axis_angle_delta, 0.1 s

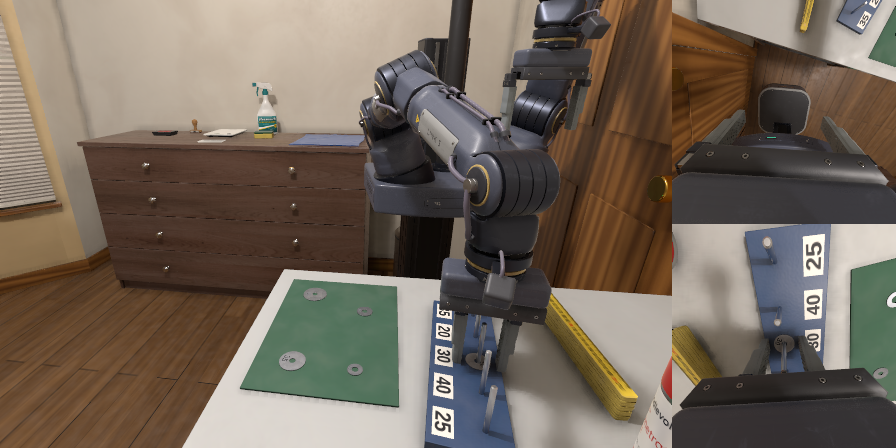R 686 -172 824, 0 0 -100, -32 -95 0, 41. L 376 27 1072, 0 0 -100, 0 -100 0, 110. Camera 1047 -364 1149, -93 3 -37, 3 100 0

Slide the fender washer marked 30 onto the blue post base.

right position: 0.0 0.0 0.7; gripper: 4.2
left position: 0.0 0.0 0.0
